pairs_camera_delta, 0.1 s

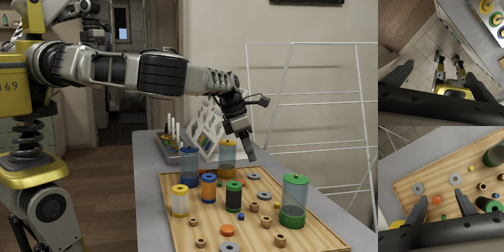R 174 77 864, 36 91 22, -3 25 -97, 57. L -380 -259 1210, 0 97 25, 71 17 -68, 110. Base. Camera 414, 0 -97 -25

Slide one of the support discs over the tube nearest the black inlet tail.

R: position x=+21 y=+45 z=-18 rotation rx=-0.4 ry=+4.5 rz=-0.6 | L: position x=+0 y=+0 z=+0
